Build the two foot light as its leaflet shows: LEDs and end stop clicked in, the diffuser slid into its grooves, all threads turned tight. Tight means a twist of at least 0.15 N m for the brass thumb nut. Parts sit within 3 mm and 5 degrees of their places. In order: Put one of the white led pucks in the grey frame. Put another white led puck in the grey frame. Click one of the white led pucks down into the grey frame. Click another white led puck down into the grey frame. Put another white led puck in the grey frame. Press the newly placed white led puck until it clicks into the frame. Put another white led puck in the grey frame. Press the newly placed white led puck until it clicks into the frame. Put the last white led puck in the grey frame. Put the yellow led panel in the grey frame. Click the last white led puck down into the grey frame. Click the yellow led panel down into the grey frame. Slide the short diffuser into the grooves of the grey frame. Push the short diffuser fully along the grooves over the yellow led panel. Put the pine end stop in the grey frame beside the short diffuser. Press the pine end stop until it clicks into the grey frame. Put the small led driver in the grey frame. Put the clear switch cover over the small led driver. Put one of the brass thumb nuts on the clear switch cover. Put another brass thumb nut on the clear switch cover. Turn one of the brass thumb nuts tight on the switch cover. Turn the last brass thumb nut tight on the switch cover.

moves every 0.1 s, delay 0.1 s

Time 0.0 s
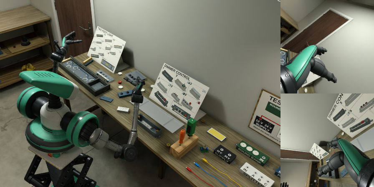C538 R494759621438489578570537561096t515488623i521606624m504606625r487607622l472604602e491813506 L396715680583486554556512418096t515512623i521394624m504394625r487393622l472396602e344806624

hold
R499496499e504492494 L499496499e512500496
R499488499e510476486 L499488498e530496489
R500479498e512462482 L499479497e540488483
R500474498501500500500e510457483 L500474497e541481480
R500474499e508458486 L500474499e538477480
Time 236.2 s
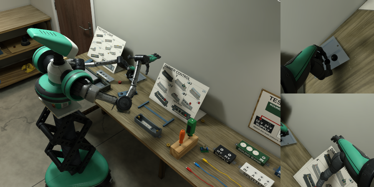C538 R528764666527594521541469586096t515464606i521629607m504630608r487631604l470623586e483771567 L490831723499600499418499443010t518472607i521436608m506457573r490460565l479461558e385788703

L500476500t503476487i500523485m500500497r500500497l501499497e500492507
L499469500t503479489i504520488m500500497r500500497e501489508
L499468500t501483491i503517491m500500497r500500497l500500498
L500472499t501488494i503513494m500500497r500500497l500500498
L500483499t501486493i503515492m500500497l500500498
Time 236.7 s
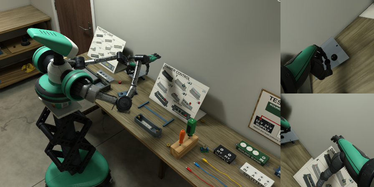C538 R528764666527594521541469586096t515464606i521629607m504630608r487631604l470623586e483770567 L490819723500600499418499443010t518471607i517436609m506457568r491460560l479460554e386784706

L500493499t501484492i504517490m500500497r500499498l500499498
Lt501481490i504519488
Lt502479489i501521486m500499498r499499499
Lt505477487i499522484r499499499l500499499
Lt504476486i505524483m500499499
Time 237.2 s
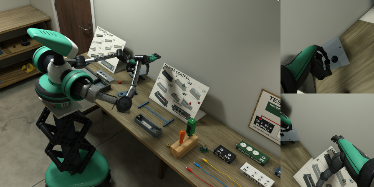C538 R529765666527594521541469586096t515464606i521629607m504630608r487631604l470623586e483770567 L490815723499600499418499443010t516471607i518436609m506456564r490459557l479459552e386783706

Lr500498499
Lt503475485
hold
Rt500502502i500497503m500499501r500499501
Rt501509508i501490510m501493506r499482508l500495505
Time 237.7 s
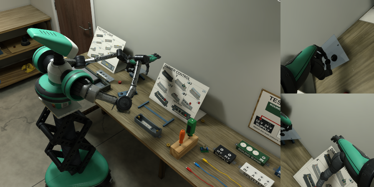C538 R529764666527594521541469586096t515464606i521629607m504630608r487631604l470623586e483770567 L490815722499600499418499443010t518471608i518437609m506455563r490457556l478458551e386783706

Rt500517513i502483514m502485512r500435504l503460520
Rt501520513i503484512m502481514r502419477l507426503
Rt502515509i502486508m501483511r503438453l508428467
Rr503475461l506462455
Rt499503502m500496502r501495482l502491475
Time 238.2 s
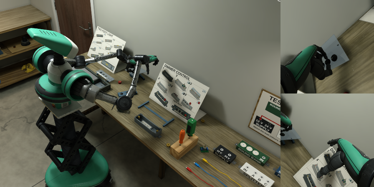C538 R529764666527594521541469586096t517486622i524609623m506609625r489542576l478541577e483770567 L490815722499600499418499443010t518471608i518437609m506455563r490457556l478458551e386783706

Rl501500495
Rr500500498l501500498 L499497501
L496487503502501498500
Rl500500498 L493473505503502495500
Rl500500498 L489460507504502493500
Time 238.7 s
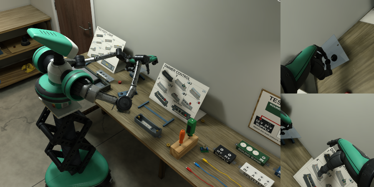C538 R529765666527594521541469586096t515488623i524606624m506607626r490540566l479539562e483770567 L489811723502600501417502444010t518471608i518437609m506455563r490457556l478458551e386783707

L485448509505502493500
L484444510505503492500
L484444511505503492500e486489517
L484447511505503492500e486488517
L483447512505503492500
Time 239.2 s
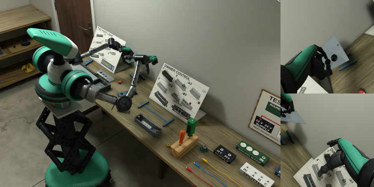C538 R528764666527594521541469586096t515488623i524606624m506607626r490540566l479539560e483770567 L482784729516598510416519449010t518471608i518437609m506455563r490457556l478458551e378780715

L481449514505503492500
L477451517505503493500
L470462523505503495500
L464475529505503498500
L460488533504503501500
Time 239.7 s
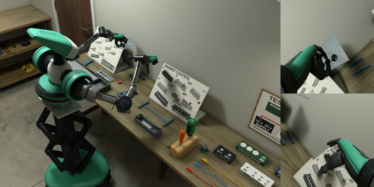C538 R529764666527594521541469586096t515488623i524606624m506607626r490540566l479539560e483770567 L470760739529594518417534456010t518471608i518437609m506455563r490457556l478458551e370774723

L458496535503502503500
L458500536503502504500
L458503536504502504500e461499509
L458508535504502503500
L459512533503502502500
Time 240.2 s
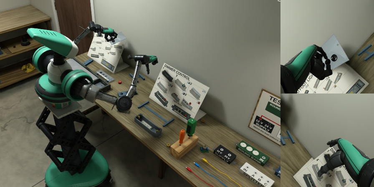C538 R529764666527594521541469586096t515488623i524606624m506607626r490540566l479539560e483770567 L447759758524594524413532462010t518471608i518437609m506455563r490457556l478458551e351774729

L467513528502502502500
L476510521502501501500
L488505511
L496501503
hold
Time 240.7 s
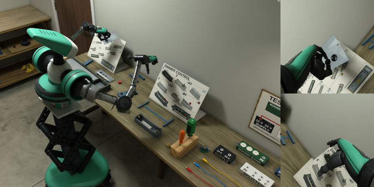C538 R528764666527594521541469586096t515488623i524606624m506607626r490540566l479539560e483770566 L434764769523594526412532465010t518471608i518437609m506455563r490457556l478458551e336776729

hold
hold
hold
R499500500499499499500
R496503500497497498500
R493506500494494497500
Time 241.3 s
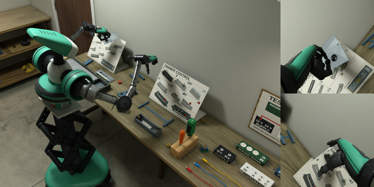C538 R528765666528594520540469586096t515488623i524606624m506607626r490540566l479539560e483770566 L434764769523594526412531465010t518471608i518437609m506455563r490457556l478458551e336776729

R489509500490490495500
R486511500486486493500
R483514500483483491500e503493501
R480517498481480490500e503492500
R478520496479476490500e502492500
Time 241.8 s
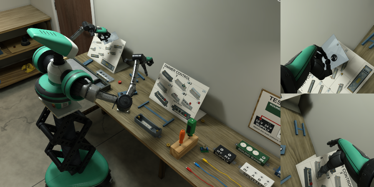C538 R522771666537593506515488598096t515488623i524606624m506607626r490540566l479539560e484768567 L434764769523594526412531465010t518471608i518437609m506455563r490457556l478458551e336776729

R477520494477472489500e502491501
R476521491475468488500e503490501
R476523488474465489500e503490500
R476523486474462490500e502490500
R477522484474460492500e502489500
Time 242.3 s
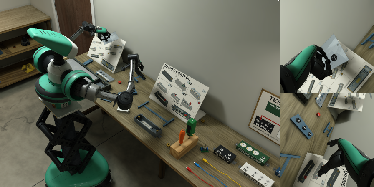C538 R510782660557582494461534586096t515488623i524606624m506607626r490540566l479539560e485764567 L434764769523594526412531465010t518471608i518437609m506455563r490457556l478458551e336776729

R477522481473458493500e502489500
R477522479474456496500e502489500
R478520478475455499500e501489499
R479519476475455502500e501490499
R479518475477456504500e501489499
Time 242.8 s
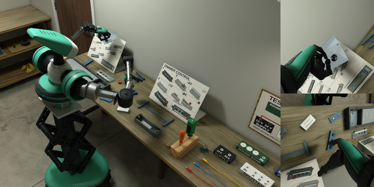C538 R498794650565576508424564511096t515488623i524606624m506607626r490540566l479539560e486758567 L434764769523594526412531465010t518471608i518437609m506455563r490457556l478458551e336776729

R480517474478457507500e501490498
R481514474480459510500e500492498
R481512474481462512500e500492498
R482511474483466514500e500493498
R483509475485469515500e500493498
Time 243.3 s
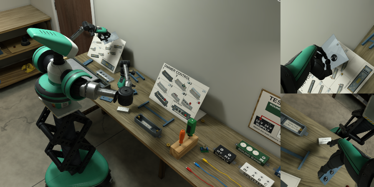C538 R487802636540589519438542434096t515488623i524606624m506607626r490540566l479539560e486753565 L434764768523594526412531465010t518471608i518437609m506455563r490457556l478458551e336775729

R484507478487473515500e500494498
R486505480489477514500e500494498
R488503482491481512500e500495498
R491502486493485510500e500496499
R493501489495489508500e500498499
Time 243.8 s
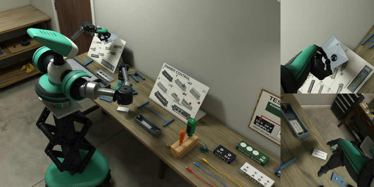C538 R478806625510599511468513406096t515488623i524606624m506607626r490540566l479539560e486750564 L434764769523594526412531465010t518471608i518437609m506455563r490457556l478458551e336776729

R495501493496493506500e500498500
R498500496498497503500
R499499499
R499501499500500500500
R500500500
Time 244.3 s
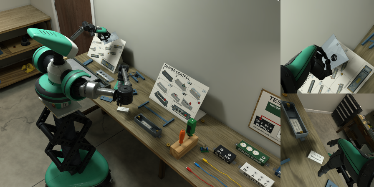C538 R476806622502600507476507403096t515488623i524606624m506607626r490540566l479539560e486749563 L434764768523594526412531465010t518471608i518437609m506455563r490457556l478458551e336776729

hold
R501502500500499500500t500509502i500495502m500495500
R501509499500498500500t500514502i500489502m500489500e500498501
R501514498500498500500t500514501i500488501m500489500e500497501
R502514498500497500500i500490499m500489499e500500501
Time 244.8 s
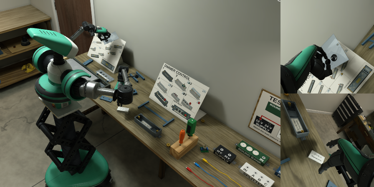C538 R476809622501600507478507403085t515497624i524597626m506599626r490540566l479539560e486749563 L434764769523594526412531465010t518471608i518437609m506455563r490457556l478458551e336776729

R502511498i500491499m500489500e500503501
Ri500489500m500488500e500501500
R500501500t499501498i500494500m500495500
Rt499507500i500495500m500495500
Rt500505500
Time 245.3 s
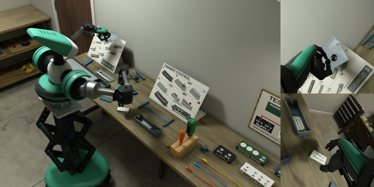C538 R477813622501600507480507402063t515505624i524583625m506584625r490540566l479539560e486749564 L434764769523594526412531465010t518471608i518437609m506455563r490457556l478458551e336776729

Rt500504500
Rt500500499
Rt500505500i499497500m500497500r500500499l500501499
Rt500501500i499500500m501500500r500500501
R500504500t500501500i500501500r500500501
R500514500m500502500
R500523500
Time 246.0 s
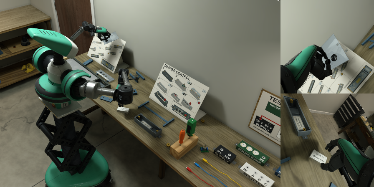C538 R477814622501600507480507402053t515512624i523581625m507581625r490540566l479540559e486749564 L434764768523594526412531465010t518471608i518437609m506455563r490457556l478458551e336776729

R500528500
R500529500
R500526499
R499520499
R500513500
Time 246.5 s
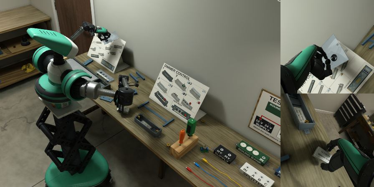C538 R477828621501600506480507402054t515512624i524581625m506581625r490540566l479540559e486754566 L434764769523594526412531465010t518471608i518437609m506455563r490457556l478458551e336776729

R500508500
hold
hold
hold
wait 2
R500500500501500499500t500505500i500495500m500495500
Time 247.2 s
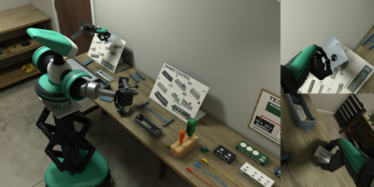C538 R477831621501600506480506402054t515512624i524581625m506581625r490540566l479540559e487755567 L434764769523594526412531465010t518471608i518437609m506455563r490457556l478458551e336776729

R500498500502500499500
Rt500505500i500495500m500495500
Rt500504500i500495500m500495500
Rt500504500i500495500m500495500
Rt500504500i500495500m500495500
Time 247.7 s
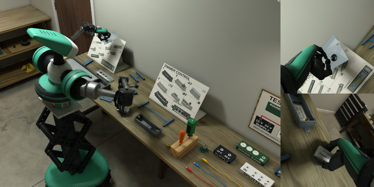C538 R477830622502600508480508402042t515518624i524575625m506575625r490540566l479540559e486755566 L434764768523594526412531465010t518471608i518437609m506455563r490457556l478458551e336776729

Rt500504500i500495500m500495500 Lt504476486i505523482
R500498500t500502500i500499500m500499500r500500499
R500494500t501509498i499497499m500497498r500500498l500500499
R500488500t501516497i499494499m500494498r500500497l500500497
R500481500t501517496i499492498m500493497r500500497l501500497e500491497
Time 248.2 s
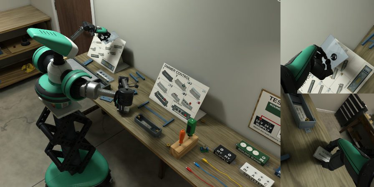C538 R477829622502600508480508402037t515520624i524572625m506572625r490540566l479540559e486755566 L434764769523594526412531465010t520472608i518437608m506455563r490457556l478458551e336776729

R500475499t501517497i499490498m500491498r500500497e500489496
R499473499r500500497l501501498e500489496
R499477500r500500497l500500498
R500486500t501517496r500500497l500500498
R500495500r500501497l500500498
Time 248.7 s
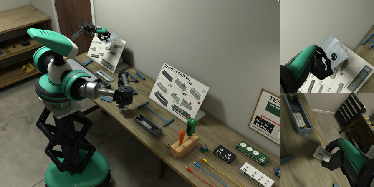C538 R477818622502600508480508402035t515521624i524571625m506571625r490540561l479540555e486750564 L434764769523594526412531465010t520472608i518437608m506455563r490457556l478458551e336776729

hold
Rr500501498l500501498
hold
hold
R496497504500504500500r499501499l500501499 Lt500475486i505523484
R492494509500509500500
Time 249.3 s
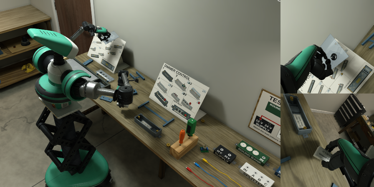C538 R477816622502600508479508403035t515521624i524571625m506571625r490541557l478541552e486750564 L434764768523594526412531465010t520472608i518437608m506455563r490457556l478458551e336776729

R488492514500514500500
R486490517500517499500r500502499
R485489518500518499500
R484489518500518499500
R484490518500518500500
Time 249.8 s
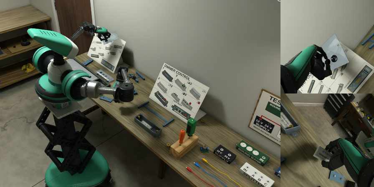C538 R470812630505600506453508412035t515521624i524571625m506571625r490543556l478542551e487749570 L434764769523594526412531465010t516471608i518437608m506455563r490457556l478458551e336776729

R484490518501518500500
R484489517501518499500
R484489518501518499500
R485489518501518500500e500495510
R485490518500518500500e500494510
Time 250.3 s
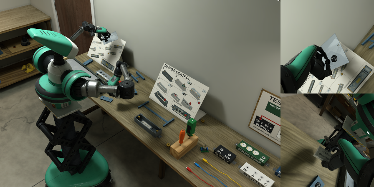C538 R461806640509600504426509433035t515521624i524571625m506571625r490543556l478542551e488749576 L434764768523594526412531465010t516471608i518437608m506455563r490457556l478458551e336776729

R484491518500519499500 Lt505475485
R484493517500519499500
R485494517501518500500
R485495518501518500500
R484496518500518499500
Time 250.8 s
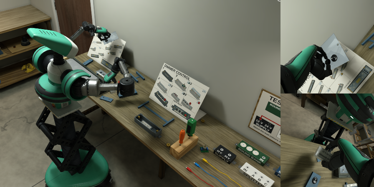C538 R453802649511599501408511462035t515521624i524571625m506571625r490543556l478542551e488747581 L434764769523594526412531465010t517471608i518437608m506455563r490457556l478458551e336776729

R484497518500518499500
R484498518501518499500e500496506
R484499518501518500500e500495506
R484500518501518500500
R485501518501518499500
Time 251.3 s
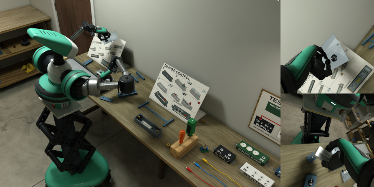C538 R445802659512599497401512495035t515521624i524571625m506571625r490543556l478542551e488746586 L434764769523594526412531465010t517471608i518437608m506455563r490457556l478458551e336776729

R485503518501518499500
R485504518500518499500
R484505518500518500500
R484505518501518499500
R485505517501519499500e498494510
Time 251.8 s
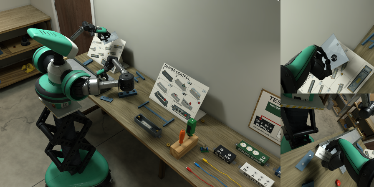C538 R436804669512599493405514528035t515521624i524571625m506571625r490543556l478542551e487746592 L434764769523594526412531465010t517471608i518437608m506455563r490457556l478458551e336776729

R485505517501519499500e497493512
R485505518501518499500e497494513
R484505518501518500500e496494515
R485505518500518500500
R486504517500518499500
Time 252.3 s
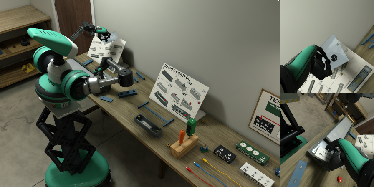C538 R428807678511599489420515558035t515521624i524571625m506571625r490543556l478542551e486743599 L434764768523594526412531465010t517471608i518437608m506455563r490457556l478458551e336776729

R488504514500515499500
R490502510501511499500
R495501505501506500500
L500499499
hold
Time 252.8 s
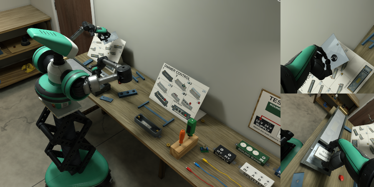C538 R423809684509599487434516573035t515521624i524571625m506571625r490543556l478542551e483740606 L434764769523594526412531465010t517471608i518437608m506455563r490457556l478458551e336776729

R500499500
hold
hold
hold
R504510501500499499500
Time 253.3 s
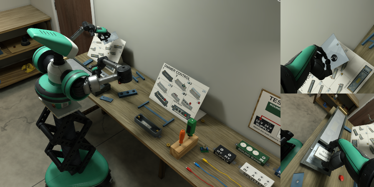C538 R423809684509599488434515573035t515521624i524571625m506571625r490543556l478542551e483740606 L434764768523594526412531465010t517471608i518437608m506455563r490457556l478458551e336776729

R506522503500498499500
R505529502
R502529501e498511506
R500524500
R500518500
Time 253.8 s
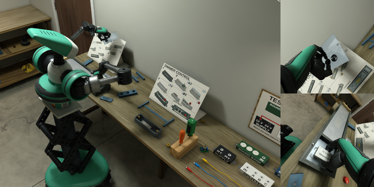C538 R425821685510599488432516572035t515521624i524571625m506571625r490543556l478542551e483746607 L434764769523594526412531465010t517471608i518437608m506455563r490457556l478458551e336776729

R500510499
hold
hold
R500499500
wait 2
R500501500
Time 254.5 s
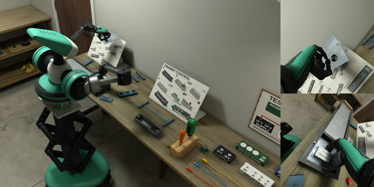C538 R425825685510599488433516572035t515521624i524571625m506571625r490543556l478542551e483748608 L434764768523594526412531465010t517471608i518437608m506455563r490457556l478458551e336776729

R499504500
R499506500500499500500
R500505499
R500503499
hold
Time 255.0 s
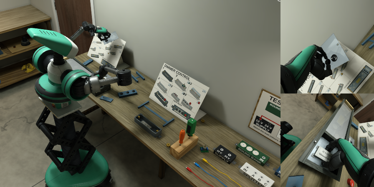C538 R425827685510599488432516571035t515521624i524571625m506571625r490543556l478542551e482749608 L434764768523594526412531465010t517471608i518437608m506455563r490457556l478458551e336776729

hold
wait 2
R499501500t501509499i500496500m500496499
Rt500501500i500500501m500500501
R499500501t500499500i500501500m500501500
R499500501t500499500i500502500m500502500
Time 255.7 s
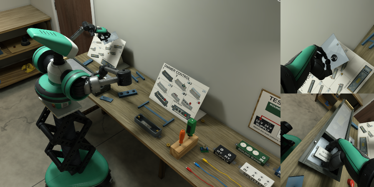C538 R425827685510599488432516572037t515519625i524571626m506572626r490543556l478542551e482749609 L434764768523594526412531465010t517471608i518437608m506455563r490457556l478458551e336776729

R499501501t500499500i500503500m500503500
R499499501t500498500i500504500m500503500
R499493500t500498500i500506500m500504500
R499485501
R499477502i500501500m500501500
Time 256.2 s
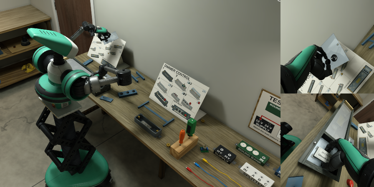C538 R425825685510599488432516571045t515516625i524576626m506576625r490543556l478542551e482749609 L434764768523594526412531465010t517471608i518437608m506455563r490457556l478458551e336776729

R497473502t500501500m500501500r500500503l500499501e500485499
R497473503r500498506l501498505
R497477503r500497507l500499504
R498486502r500499504l501498504
Rr500500502l501499504
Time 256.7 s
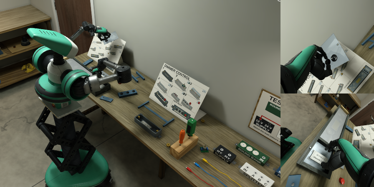C538 R423813687510599488432516572045t515517625i524576626m506577625r490541562l478540555e482743609 L434764768523594526412531465010t517471608i518437608m506455563r490457556l478458551e336776729

Rr500500502l501499504 Lt505475484i505523485
Rr500499503l500500502
Rr500500502l500500501
Rr500499501
hold
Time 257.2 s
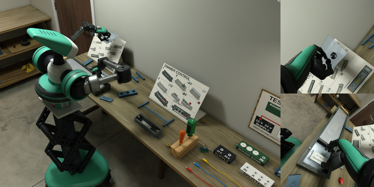C538 R423812687510599488432516571045t515517625i524576626m506577625r490541566l479539559e482742609 L434764768523594526412531465010t522471607i517437609m506455563r490457556l478458551e336776729

Lt499476485
R501499499501501500500 L500500498500501500500
R507496497504503500500 L498505490501504501500
R516492495508505500500 L495511480502508502500
R524489493511507501500 L493518469502513503500
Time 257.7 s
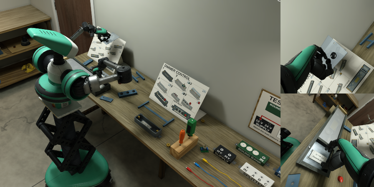C538 R425811687510599492434513574045t515517625i524576626m506577625r490540566l479539559e483742607 L433766766523594526410531469010t522471607i517437609m506455563r490457556l478458551e335776729

R529486491514509501500 L492524462502516504500
R532485490515510501500e508498453 L491526460502517504500
R534485490515510501500 L490526459502518504500
R537484490514511500500 L490525460502518504500t498476485i506523483
R539482490513513500500 L490525460502518504500
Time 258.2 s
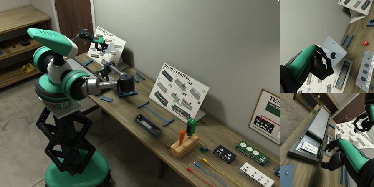C538 R442804683509598516448491585045t515517625i524576626m506577625r490540566l479539559e488742584 L429779745524594523403525499010t522471607i517437609m506455563r490457556l478458551e323780725

R543481489511514500500 L491525459502518503500
R546480489508515500500 L491525459502517503500
R547478490504516501500 L491525459502517504500
R548477490502516501500 L491524460501518504500
R549478490501516501500e494493480 L491524461500518505500
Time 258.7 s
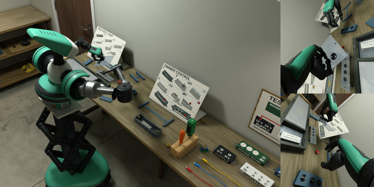C538 R466793678514595528473477593045t515517625i524576626m506577625r490540566l479539559e486744562 L424792723525595519407518531010t520471607i517436609m506455563r490457556l478458551e314782721

R549478491501517501500 L491524462500517506500
R548478490501517501500 L492523464499516508500
R548477490502516500500 L493520466498515509500
R549477490502516500500 L494519467497515510500t499476486
R549478490502516501500 L495518469497514511500
